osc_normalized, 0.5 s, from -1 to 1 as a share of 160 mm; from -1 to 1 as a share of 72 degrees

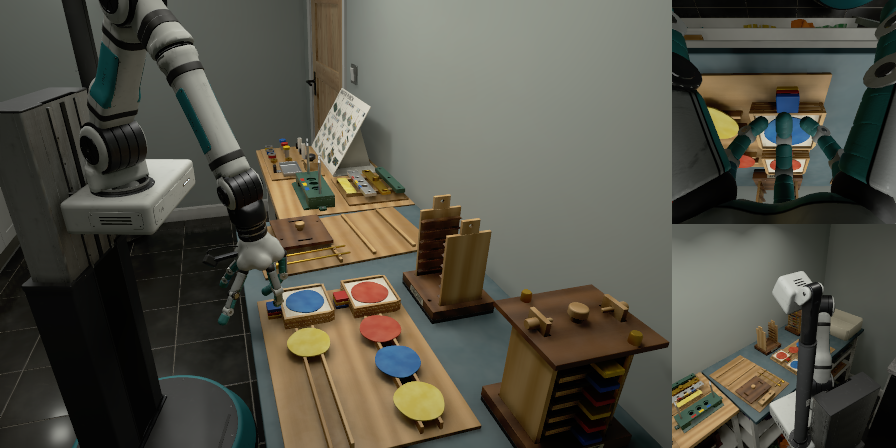R 443 -209 67, 15 5 -99, 60 79 13, 93, tips 0 -125 123, 112 -36 129, 17 23 147, 6 -8 130, -27 -9 147. Base. Camera 619 -1053 647, -4 90 -44, 100 4 -1

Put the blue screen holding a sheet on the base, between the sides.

[-0.008, 0.038, -0.162, -0.006, -0.002, 0.000, -0.17, 0.000, 0.000, 0.000, 0.000, 0.000, 0.000, 0.000, 0.000, 0.000, 0.000, 0.000, 0.000, 0.000, 0.000, 0.000, -0.001, 0.002, 0.000]
